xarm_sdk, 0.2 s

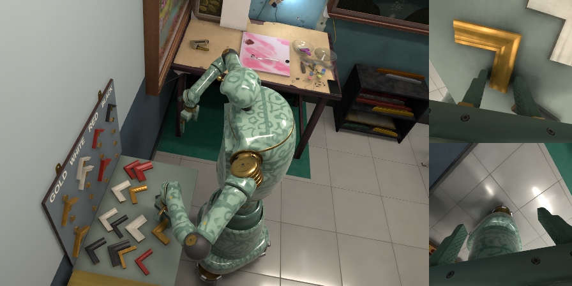R 300 -377 -8, 0 1 -100, -56 -83 0, 110. L 370 255 24, 8 10 -99, 75 -66 -1, 40. Base. Camera 322 1000 1389, -9 -67 -74, -99 0 12
right.set_servo_cartesian([300.4, -377.3, -8.0, -179.7, 0.2, -34.0])
right.set_gripper_position(850)
left.set_servo_cartesian([369.9, 255.2, 24.5, -179.6, -7.2, 48.9])
left.set_gripper_position(312)
base.move(0.0, 0.0, 0.0)

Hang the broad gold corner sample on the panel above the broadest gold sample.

right.set_servo_cartesian([300.3, -377.4, -7.9, -179.7, 0.2, -34.0])
left.set_servo_cartesian([369.4, 255.4, 17.2, -179.8, -7.3, 49.0])
